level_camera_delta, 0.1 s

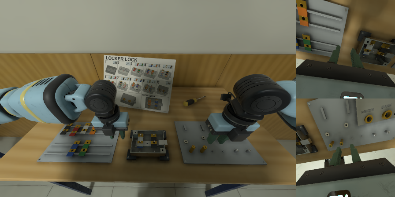R 242 342 175, 0 100 0, 100 0 1, 29. L -126 378 213, 0 100 0, 100 0 -1, 34. Base. Head 0 40. Camera 445, 0 64 77, 100 0 0

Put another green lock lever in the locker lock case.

R500500500 L451501494500499501500 B500500500
